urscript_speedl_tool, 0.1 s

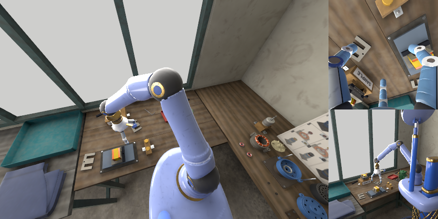R -241 646 319, 4 100 1, -69 4 -72, 127, tips 0 -72 146, 61 35 147, -62 36 147. Base. Camera 755, 0 79 61, 100 0 0

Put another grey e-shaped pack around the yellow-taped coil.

speedl(in_tool([-0.103, -0.044, 0.028, -0.10, -0.06, 1.55]), a=5)
rq_move(27)
set_thumb([0.000, 0.000, 0.000])
set_index([0.000, 0.000, 0.000])
set_middle([0.000, 0.000, 0.000])
set_base([0.000, 0.000, 0.00])
